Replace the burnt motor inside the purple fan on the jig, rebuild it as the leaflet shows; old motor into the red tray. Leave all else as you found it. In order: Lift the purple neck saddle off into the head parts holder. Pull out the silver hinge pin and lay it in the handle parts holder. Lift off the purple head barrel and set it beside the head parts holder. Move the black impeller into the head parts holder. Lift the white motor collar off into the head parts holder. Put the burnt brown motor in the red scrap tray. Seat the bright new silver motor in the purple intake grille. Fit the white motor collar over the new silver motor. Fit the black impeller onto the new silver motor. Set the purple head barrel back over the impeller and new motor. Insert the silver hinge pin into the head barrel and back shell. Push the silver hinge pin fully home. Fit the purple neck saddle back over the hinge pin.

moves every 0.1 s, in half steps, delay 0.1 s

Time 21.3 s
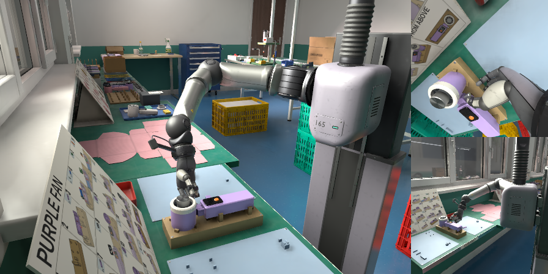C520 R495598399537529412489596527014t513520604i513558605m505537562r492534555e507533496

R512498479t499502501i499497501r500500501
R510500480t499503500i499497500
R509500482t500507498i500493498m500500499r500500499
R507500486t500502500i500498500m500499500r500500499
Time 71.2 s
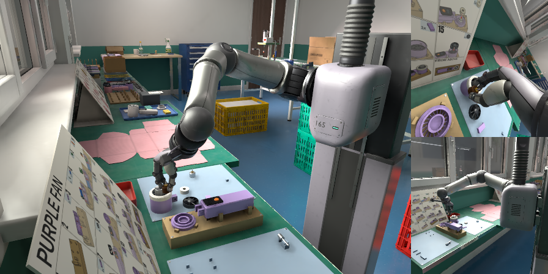C520 R477588402501600500424500564013t513527604i520553605m505553604r492535548e512517456

R458498550499452502500
R455500547499452502500
R449500545500454500500
R434502546500454500500
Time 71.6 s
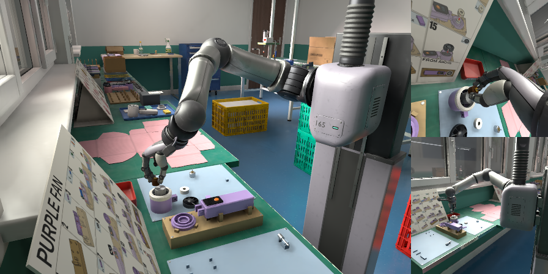C520 R469588410500600500408500540013t513527604i520553605m505553604r492536547e509515469

R412508548500454500500
R393516546499454502500
R390526538499456502500
R411538527499466502500
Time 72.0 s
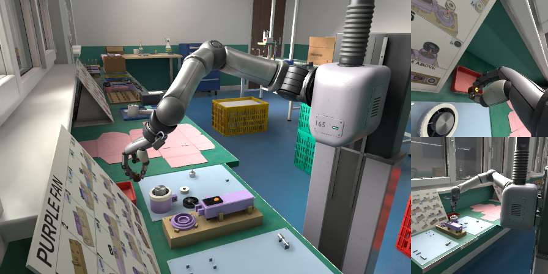C520 R452591418500600500401500514013t513527604i520553605m505553604r492536547e507519479

R445548516499480502500
R474544507
R493526502
hold
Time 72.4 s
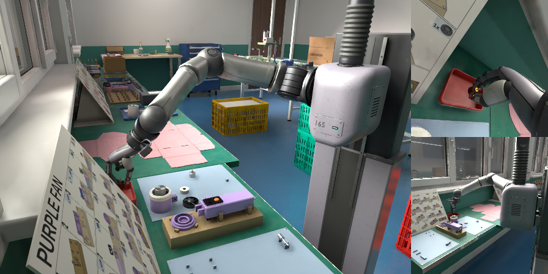C520 R445598420500600500400500505013t513527604i520553605m505553604r492536547e506523478

R503500499500500500500
hold
hold
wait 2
R502512501
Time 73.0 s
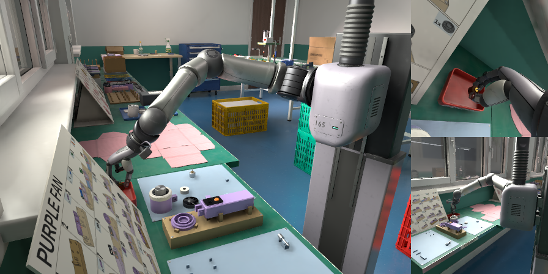C520 R445598420500600500400500505013t513527604i520553605m505553604r492536547e506523478

R502528501
R502538501
R501538498
R503532499
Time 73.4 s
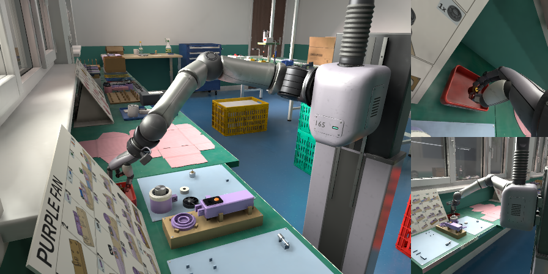C520 R445605420500600500400500505013t513527604i520553605m505553604r492536547e505526477

R503522499
R502512501
hold
hold
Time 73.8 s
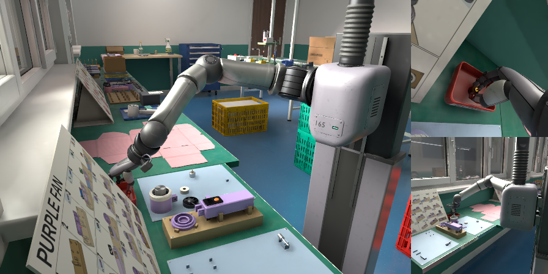C520 R445607420500600500400500505013t513527604i519553605m505553604r492536547e505527476

Rt501510497i500494498
R503498499t500503499i500498499m500499499
R503496499t500499500i500501500m500501500
R503494499t500498500i499502500m500502500
R503484499t500497500i499503500m500503500
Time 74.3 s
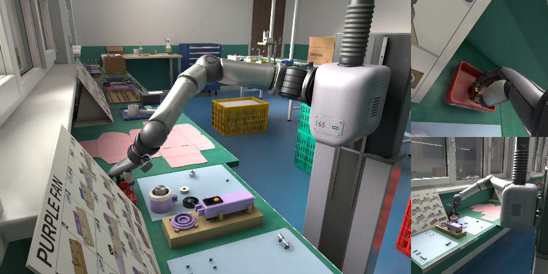C520 R445607420500600500400500505015t512526604i520554605m505554604r492536547e505527476

R504470501t500496500i500504500m500504500
R514446509500502500500t500492500i500507500m500507501r500499504
R527432519500506500500i500505500r500498505
R554442539502514501500i500503500r500498506e511466564
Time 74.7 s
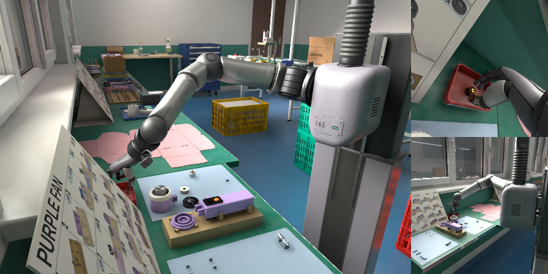C520 R446601421500600500400500505027t512520604i520560605m505560605r492535549e506523479

R578464559502520501500r500499504
R595486572500526500500r500500503
R603494574500526500500r500500502
R604498575500528500500
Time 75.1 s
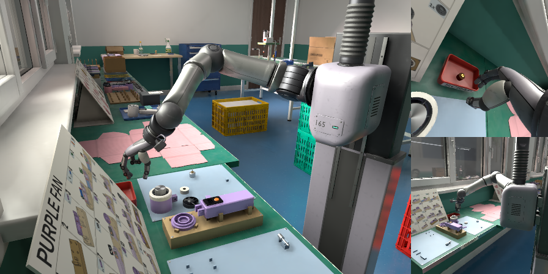C520 R458595431500600500401500517032t512517604i520561605m505562605r492534554e508519493

R606500578503528499500
R604500577503528499500
R604500577501528498500
R603504574500528500500e526534574
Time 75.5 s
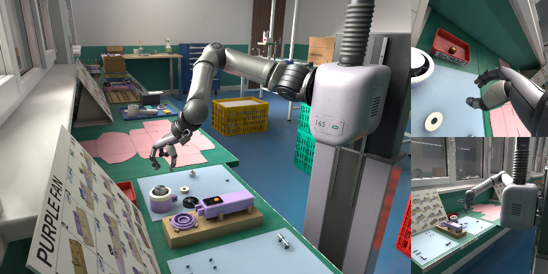C520 R478595446500600500406500535032t512517604i520561605m505562605r492534555e512521506

R596510570500526500500
R569522549503520499500
R541532528
R519530513503504499500
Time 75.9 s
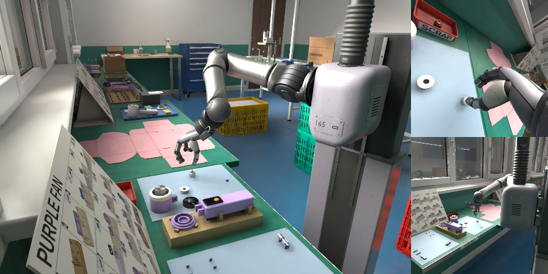C520 R491597455499600499411500546032t512517604i520561605m505562605r492534555e515526514

hold
hold
hold
hold
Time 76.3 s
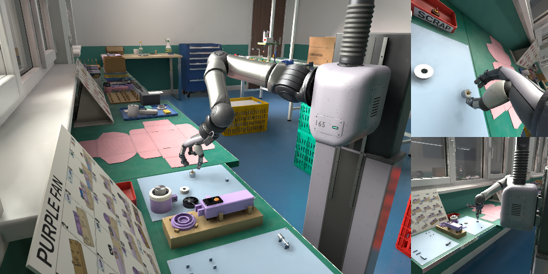C520 R492601456500600500411500546032t512517604i520561605m505562605r492534555e515527514

R501498498
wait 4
R501500496
hold
hold
hold
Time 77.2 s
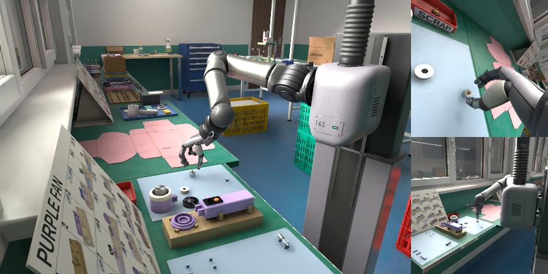C520 R492601455500600500411500546032t512517604i520561605m505562605r492534555e515526513

hold
R501512498t500505500i500496500m500495500
R501526496
R503534497t500505500i500496500m500495500
R503534497t500504500i500496500m500495500
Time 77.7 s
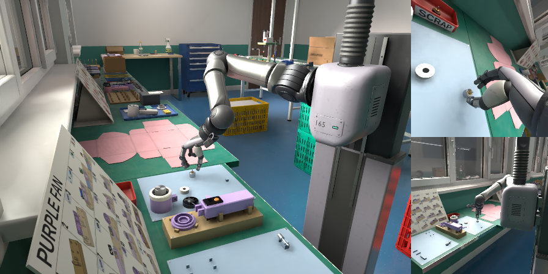C520 R492603455500600500411500546024t512521604i520558605m505557605r492534555e514526511

R503522499t500504500i500496500m500495500
Rt500504500i500496500m500495500
Rt500504500i500496500m500495500
Rt500499500i500496500m500500499
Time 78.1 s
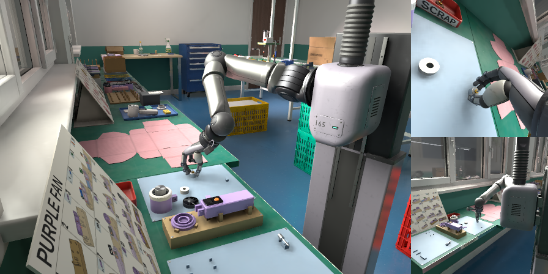C520 R492607455500600500411500546016t513524605i520554605m505553606r492534555e513527510

Ri500496500m500500499
Ri500495500
R501488498i500495500
R501466498t500504500i500499500m500499500
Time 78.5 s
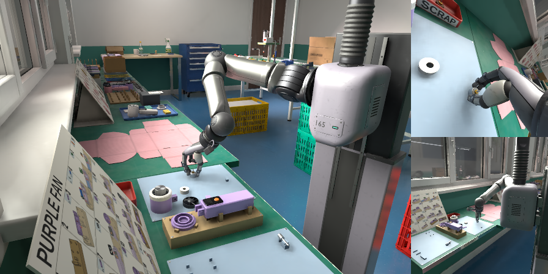C520 R492607455500600500411500546016t512522605i520549606m506553605r492534555e513526510

R501436492t501508498i500499499m500497499r500500499
R501408479500502500500t501510498i500498499m500496499r500500497
R500408455500510500500t501509498i499497499m500496499
R499428421500524500500t499501501i500497501m500496501r500500502
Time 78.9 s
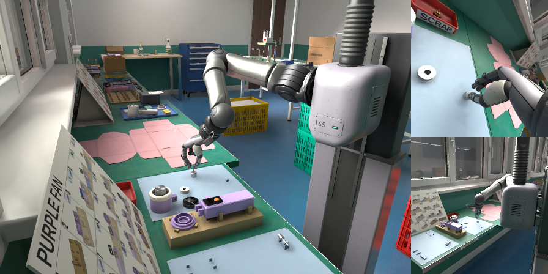C520 R492596453500600500412500547005t513531603i520546605m506550604r492534553e514522511

R497458392500534500500t499500502i500497501
R500482374500538500500t499500501i501496500m500496500e469456337
R501494366500538500500t500504500m500495500e478482336
R501500366500538500500t500505500m500495500
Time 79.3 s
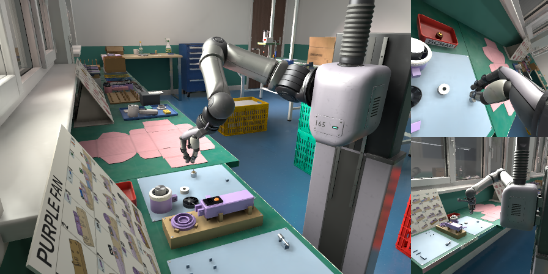C520 R491589436500600501422499563000t513532604i520542605m506546605r492534556e509514485

R501500366498538499500
R501500366498536499500t500505498i499497499m499498498r500500499
R501498366498536499500t500505498m499498498r500500497
R500498368500536500500i499498499m500498499
